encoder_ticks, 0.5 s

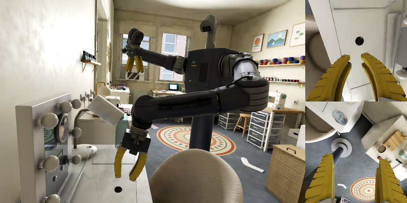R joints 111 57 -89 126 -111 121 -160, 429 -284 453, 0 0 -100, 15 -99 0, 110. L joints 70 36 -87 76 -133 77 -94, 725 269 96, 24 -4 -97, 87 -43 24, 30. Camera 952 737 446, -56 -82 -16, -83 55 7
3315,2701,1033,3487,786,3427,231,110,2848,2461,1053,2913,535,2926,974,30

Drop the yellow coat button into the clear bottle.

3315,2701,1033,3487,785,3428,231,110,2853,2481,1046,2951,526,2936,989,29
